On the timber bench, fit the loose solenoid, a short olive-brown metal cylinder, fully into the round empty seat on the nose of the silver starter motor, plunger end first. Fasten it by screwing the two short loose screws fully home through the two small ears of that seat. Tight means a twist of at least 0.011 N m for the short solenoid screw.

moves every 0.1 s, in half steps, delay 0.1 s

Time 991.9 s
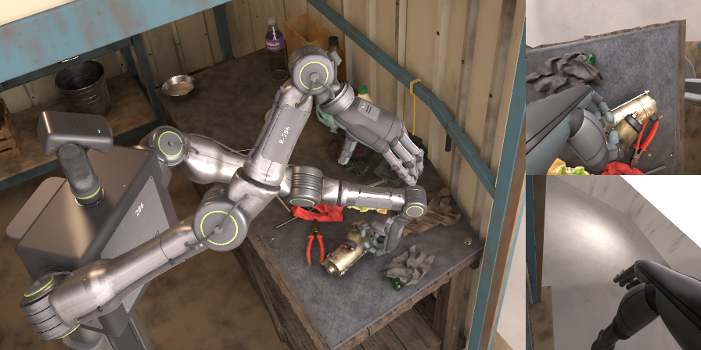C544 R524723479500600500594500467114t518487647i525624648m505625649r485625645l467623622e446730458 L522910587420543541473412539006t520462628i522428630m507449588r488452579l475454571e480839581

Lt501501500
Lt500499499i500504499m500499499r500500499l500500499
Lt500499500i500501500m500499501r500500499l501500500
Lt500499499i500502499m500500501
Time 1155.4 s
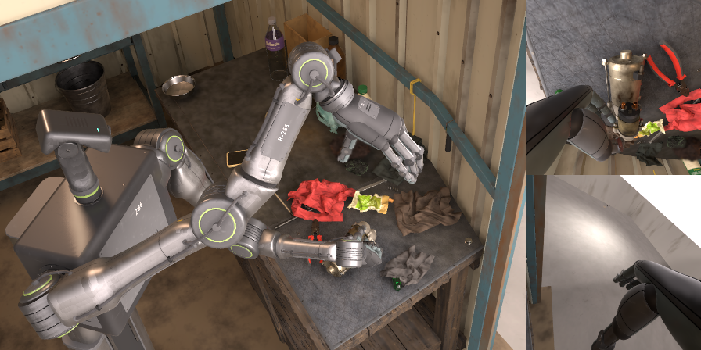C544 R523722479500600500594500467114t518487647i525624648m505625649r485625645l467623622e446729459 L524906586528518594487403522019t518469648i517417650m507448588r488452578l474453571e433879571

L503504492
L511492483i500501500
L515478480
L513464484
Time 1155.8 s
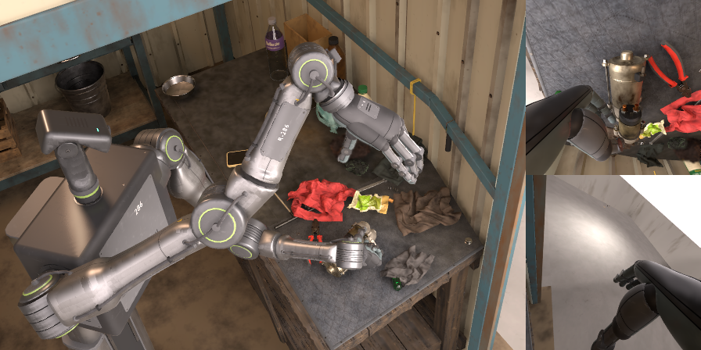C544 R524722479500600500594500467114t518487647i525624648m505625649r485625645l467623622e446729459 L525906584528518594487403522018t518469648i518419649m507448588r488452578l474453571e435878570

L508456489
L496454501
L486460510
L481476517
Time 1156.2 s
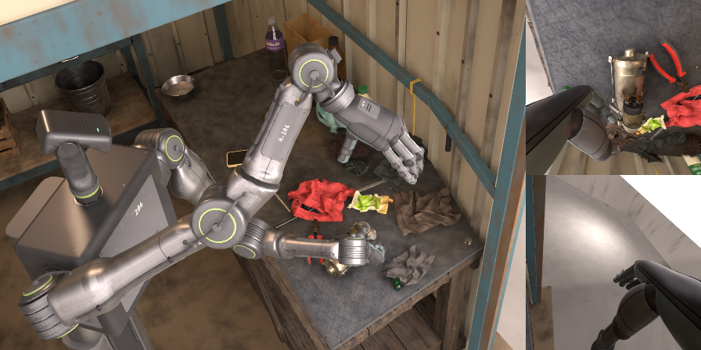C544 R524722479500600500594500467114t518487647i525624648m505625649r485625645l467623622e446729459 L526899584528518594487403522018t518469648i518419650m507448588r488452578l474453571e436877570

L481492517
L488508510
L496516499
L503518490
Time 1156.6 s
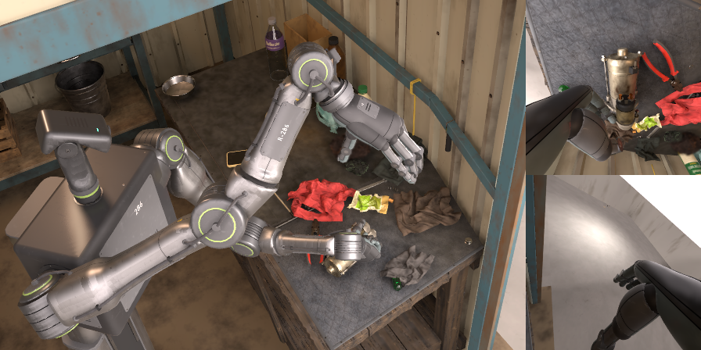C544 R523722479500600500594500467114t518487647i525624648m505625649r485625645l467623622e446729459 L524899586528518594487403522017t518469648i518420649m507448588r488452578l474453571e435878572

L506516487
L506516489
L501518494i499495501
L495520503i499494500
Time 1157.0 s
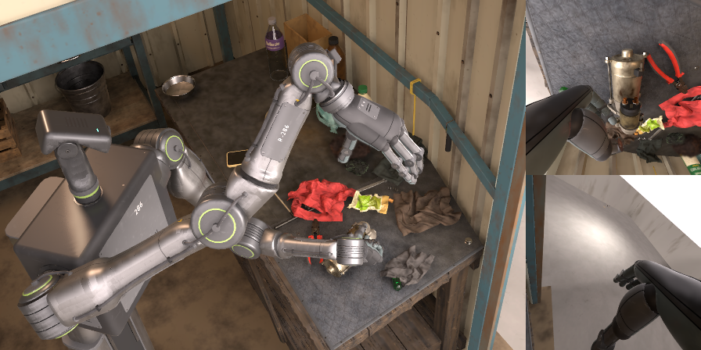C544 R524722478500600500594500467114t518487647i525624648m505625649r485625645l467623622e446729459 L525903584528518594487403522017t518469648i518421649m507448588r488452578l474453571e435878570

L491520509
L486518512i500497500
L486514510i500500501
L494510501i500502500
